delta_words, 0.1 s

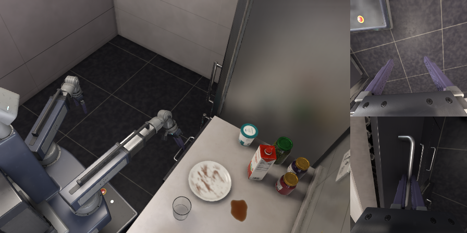R 107 1347 806, 46 84 -31, -69 55 47, 10. L -535 1386 1108, 0 100 0, -73 0 69, 80. Camera 1422, 4 79 61, 100 -5 0

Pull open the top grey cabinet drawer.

R left 4 down 1 away 2 tipaway 0 close 10 L down 1
